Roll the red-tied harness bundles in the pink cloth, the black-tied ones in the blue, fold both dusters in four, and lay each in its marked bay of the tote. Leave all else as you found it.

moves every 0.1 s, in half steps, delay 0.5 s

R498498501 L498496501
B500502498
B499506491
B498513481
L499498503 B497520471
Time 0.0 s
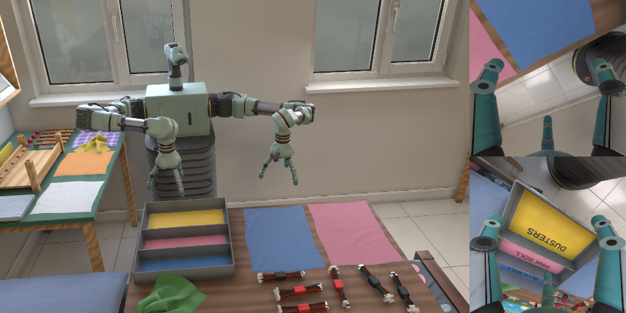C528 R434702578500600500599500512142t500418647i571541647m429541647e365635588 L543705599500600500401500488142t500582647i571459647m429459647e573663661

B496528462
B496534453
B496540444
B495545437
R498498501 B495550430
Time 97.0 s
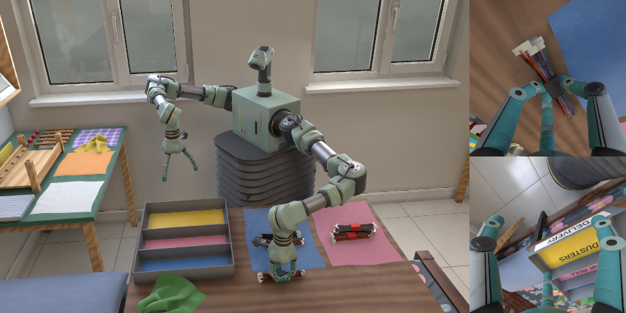C528 R435702608500600500556500417142t500418647i571541647m429541647e412635675 L532736491500600500489500599011t500526647i505495647m494495646e592667528

L522468624
L521480634503502501500
L519494637503504501500e541486523
L517504641e533492519
L513512632502504499500e523498514
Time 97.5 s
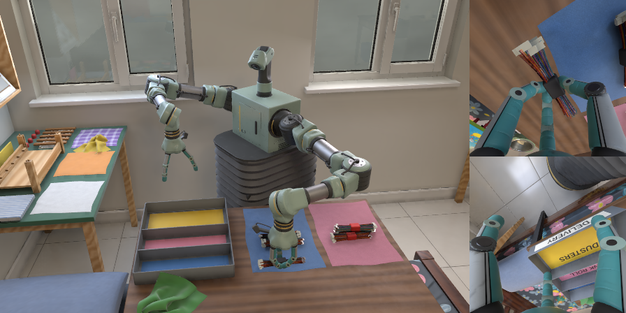C528 R435702608500600500556500417142t500418647i571541647m429541647e412635675 L533726498500600499490501599011t500526647i505495647m494495646e598663531

L511518614e514500507
L507522578500502500500e504500502
L504524547e502502499
L502528522e498504497
L502530511e495506496
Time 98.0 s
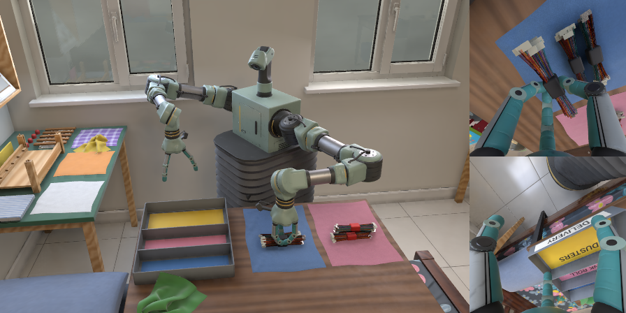C528 R435702609500600500556500417142t500418647i571541647m429541647e412635675 L537724524500600500492500600011t500526647i505495647m494495646e607660536

L500528507
L500522504
hold
hold
hold
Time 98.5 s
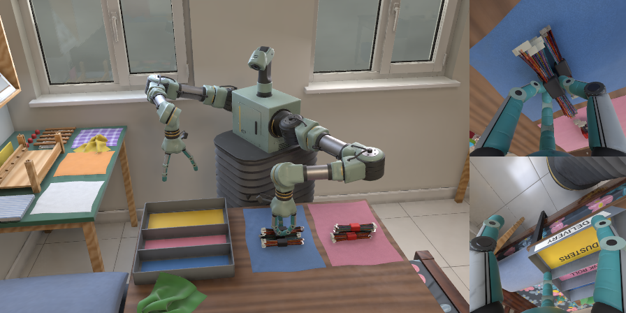C528 R435702608500600500556500417142t500418647i571541647m429541647e412635675 L538730536500600500493500600011t500526647i505495647m494495646e608660537

hold
L500500500t500487495i488509491m512508492
Lt500496497i503501497m497500497
Lt500506499i520491500m481490500
Lt500509500i522489500m477488501
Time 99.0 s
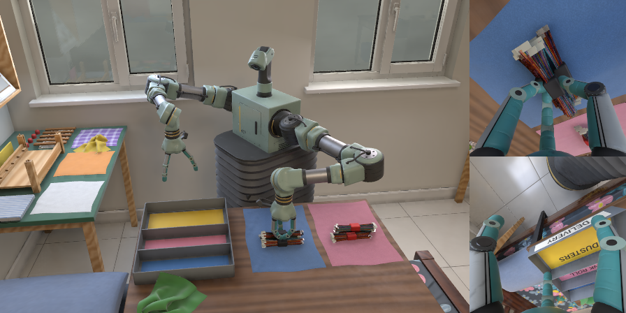C528 R435702609500600500556500417142t500418647i571541647m429541647e412635675 L538733537500600500493500600011t500526647i505495647m494495646e607660536

Lt500510501i527487501m474487502
Lt500506501i515492501m486493501
Lt500502500i506497500m495497500
Lt500499500
hold
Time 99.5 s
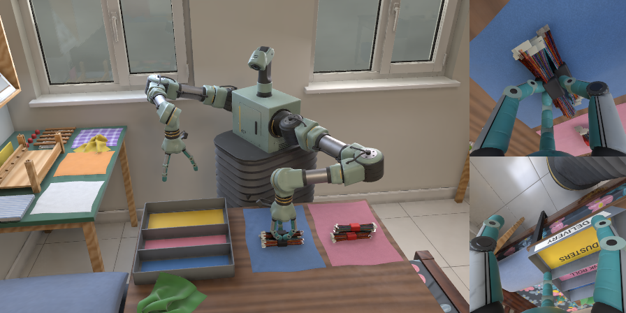C528 R435702608500600500556500417142t500418647i571541647m429541647e412635675 L538733536500600500493500600033t500531646i518489646m481489646e607660536

Lm501501500
hold
hold
hold
hold
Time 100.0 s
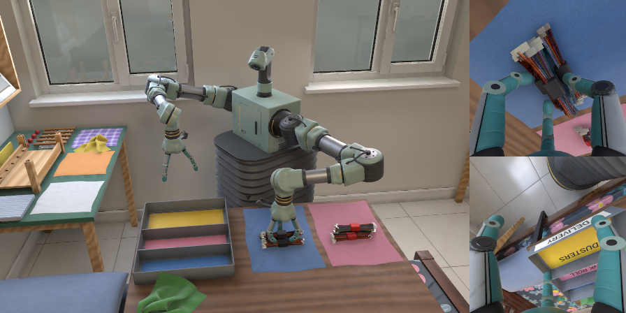C528 R435702608500600500556500417142t500418647i571541647m429541647e412635675 L538733536500600500493500600056t500536647i531482646m468482647e607660536

hold
L501484502
L501470502
L503450501
L503436501
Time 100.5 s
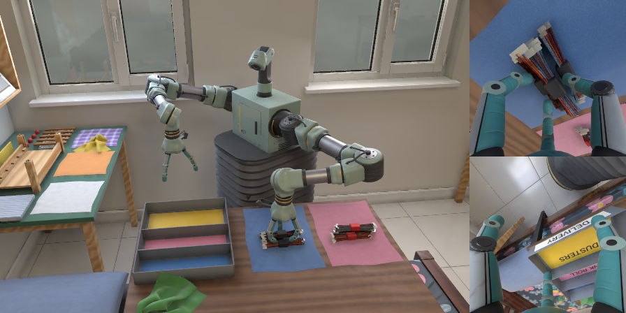C528 R435702608500600500556500417142t500418647i571541647m429541647e412635675 L538733536500600500493500600055t500535647i531482646m469482647e607660536

L503436501
L503444501
L501462502
hold
hold
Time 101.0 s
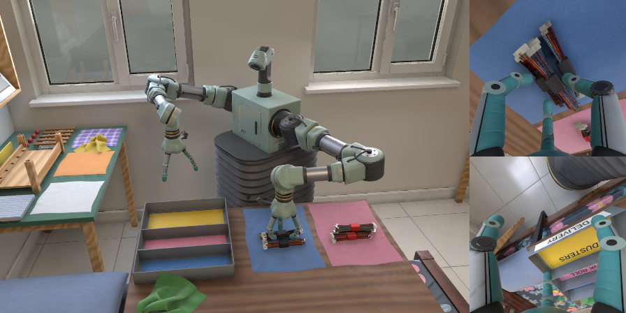C528 R435702608500600500556500417142t500418647i571541647m429541647e412635675 L538728536500600500493500600055t500535647i531482646m469482647e608659537

L501496502
hold
hold
hold
hold
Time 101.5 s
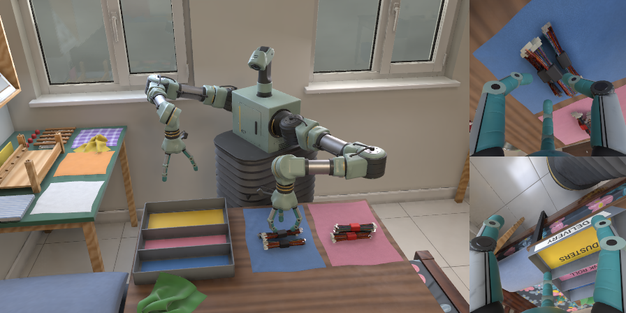C528 R435702608500600500556500417142t500418647i571541647m429541647e412635675 L538720536500600500493500600055t500535647i531482646m469482647e609658537

hold
hold
hold
hold
hold
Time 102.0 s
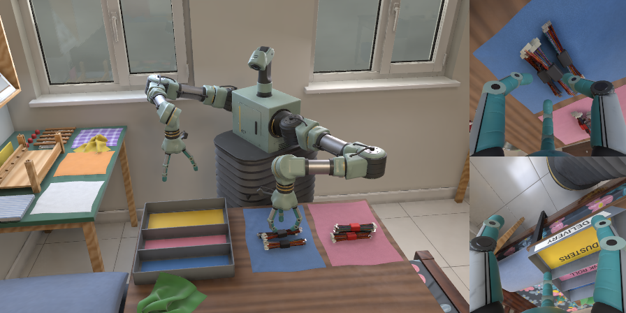C528 R435702608500600500556500417142t500418647i571541647m429541647e412635675 L538721536500600500493500600055t500535647i531482646m469482647e609658537

hold
hold
hold
hold
hold
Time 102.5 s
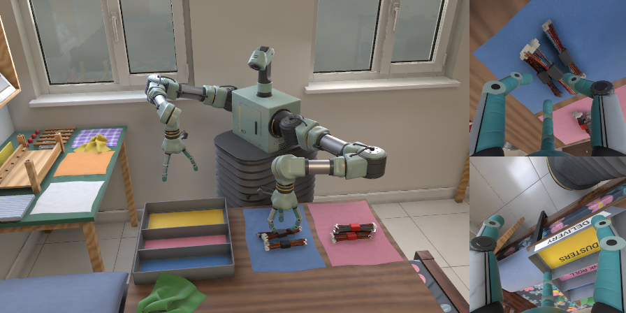C528 R435702608500600500556500417142t500418647i571541647m429541647e412635675 L539721536500600500493500600055t500535647i531482646m469482647e609658537

hold
hold
hold
hold
hold
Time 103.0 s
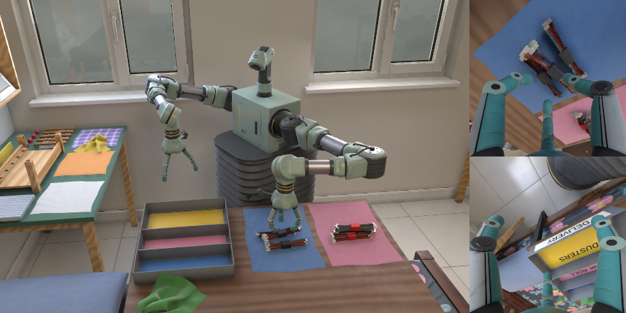C528 R435702608500600500556500417142t500418647i571541647m429541647e412635675 L539721536500600500493500600055t500535647i531482646m469482647e609658537

hold
hold
hold
hold
hold
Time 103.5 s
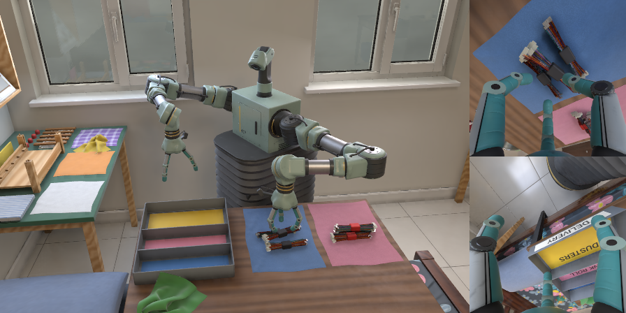C528 R435702608500600500556500417142t500418647i571541647m429541647e412635675 L539721536500600500493500600055t500535647i531482646m469482647e609658537

hold
hold
hold
hold
hold
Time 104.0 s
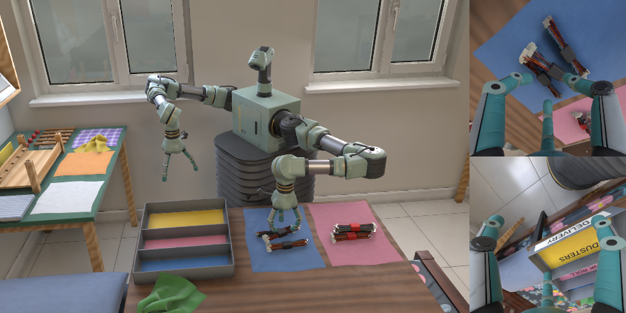C528 R435702608500600500556500417142t500418647i571541647m429541647e412635675 L538721536500600500493500600055t500535647i531482646m469482647e609658537

hold
hold
hold
hold
hold
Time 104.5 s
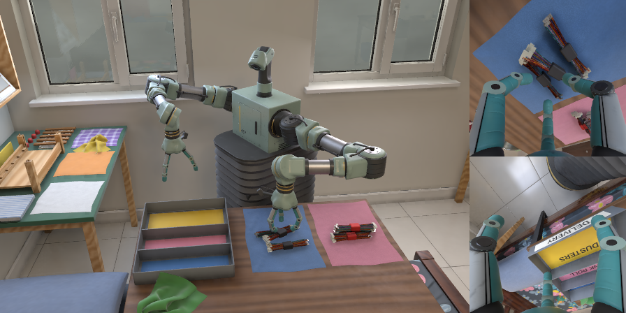C528 R435702608500600500556500417142t500418647i571541647m429541647e412635675 L538721536500600500493500600055t500535647i531482646m469482647e609658537

hold
hold
hold
hold
hold
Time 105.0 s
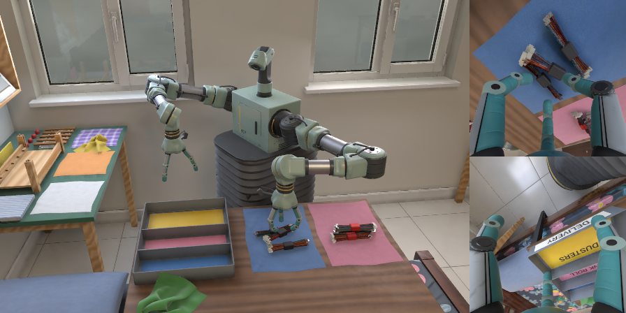C528 R435702608500600500556500417142t500418647i571541647m429541647e412635675 L538721536500600500493500600055t500535647i531482646m469482647e609658537

hold
hold
hold
hold
hold
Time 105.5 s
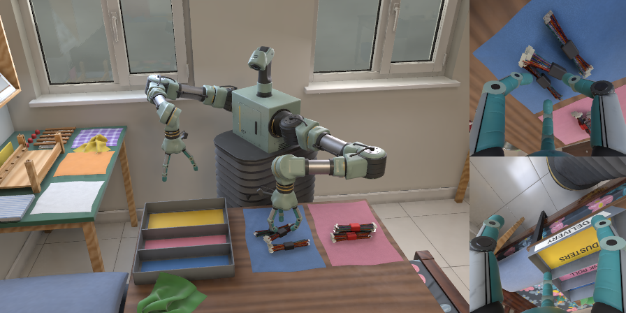C528 R435702608500600500556500417142t500418647i571541647m429541647e412635675 L538721536500600500493500600055t500535647i531482646m469482647e609658537

hold
hold
hold
hold
hold
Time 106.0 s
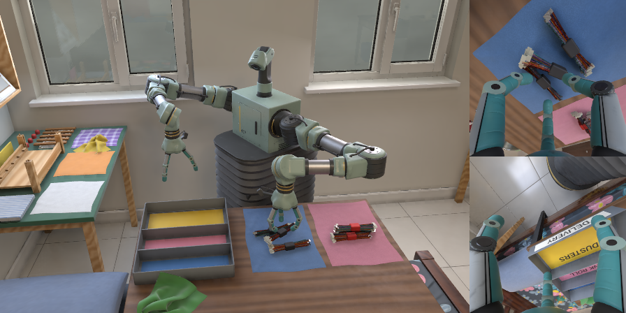C528 R435702608500600500556500417142t500418647i571541647m429541647e412635675 L538721536500600500493500600055t500535647i531482646m469482647e609658537

hold
hold
hold
hold
hold
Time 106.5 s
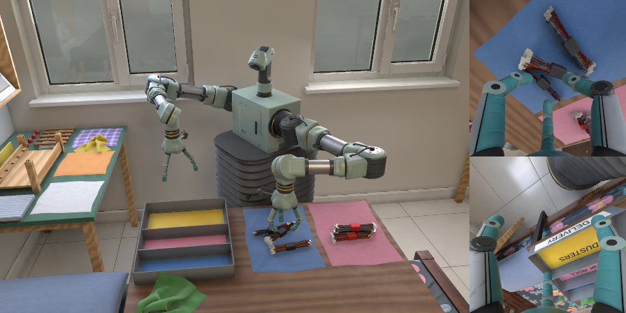C528 R435702608500600500556500417142t500418647i571541647m429541647e412635675 L538721536500600500493500600055t500535647i531482646m469482647e609658537

hold
hold
hold
hold
hold
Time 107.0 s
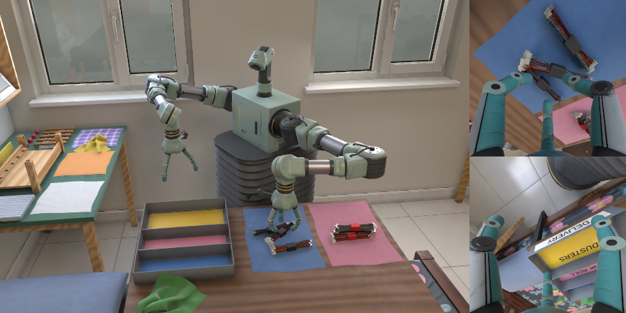C528 R435702608500600500556500417142t500418647i571541647m429541647e412635675 L538721536500600500493500600055t500535647i531482646m469482647e609658537

hold
hold
hold
hold
hold
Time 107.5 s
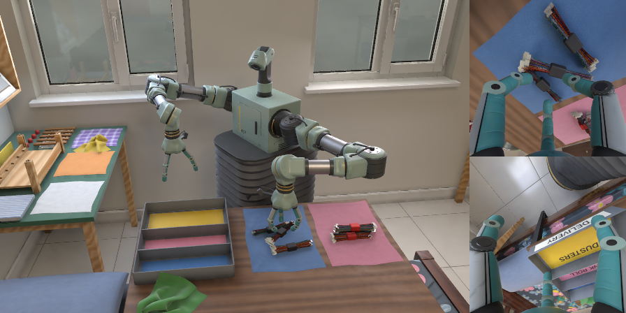C528 R435702608500600500556500417142t500418647i571541647m429541647e412635675 L538721536500600500493500600055t500535647i531482646m469482647e609658537

hold
hold
hold
hold
hold
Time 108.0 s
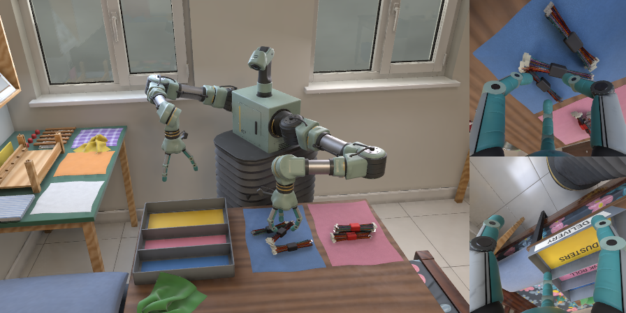C528 R435702608500600500556500417142t500418647i571541647m429541647e412635675 L538721536500600500493500600055t500535647i531482646m469482647e609658537

hold
hold
hold
hold
hold
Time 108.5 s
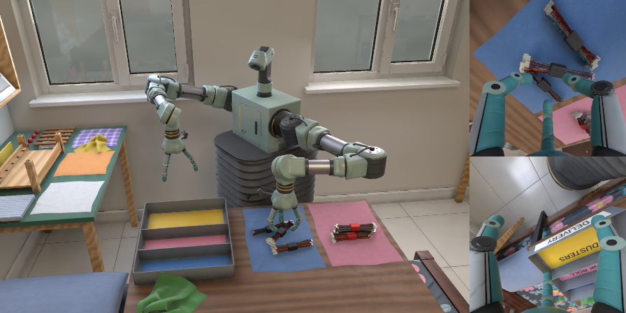C528 R435702608500600500556500417142t500418647i571541647m429541647e412635675 L538721536500600500493500600055t500535647i531482646m469482647e609658537

hold
hold
hold
hold
hold
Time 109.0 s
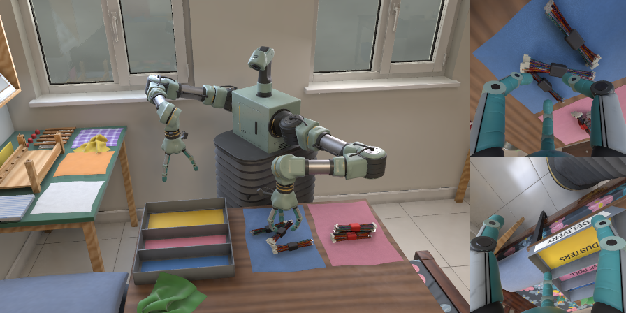C528 R435702608500600500556500417142t500418647i571541647m429541647e412635675 L538721536500600500493500600055t500535647i531482646m469482647e609658537

hold
hold
hold
hold
hold
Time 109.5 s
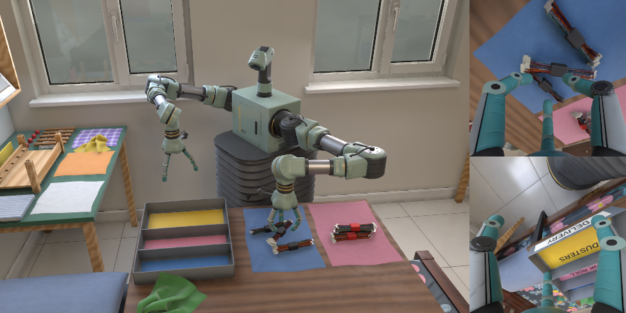C528 R435702608500600500556500417142t500418647i571541647m429541647e412635675 L538721536500600500493500600055t500535647i531482646m469482647e609658537

hold
hold
hold
hold
hold
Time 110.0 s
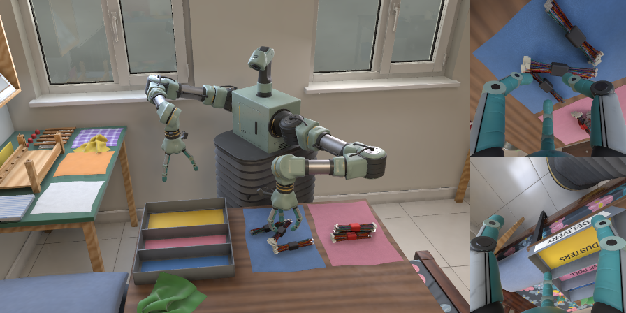C528 R435702608500600500556500417142t500418647i571541647m429541647e412635675 L538721536500600500493500600055t500535647i531482646m469482647e609658537

hold
hold
hold
hold
hold
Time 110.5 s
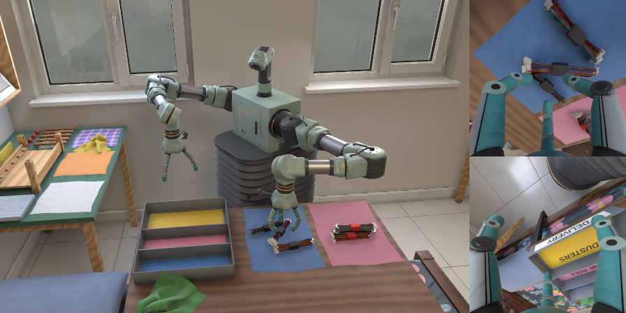C528 R435702608500600500556500417142t500418647i571541647m429541647e412635675 L538721536500600500493500600055t500535647i531482646m469482647e609658537

hold
hold
hold
hold
hold
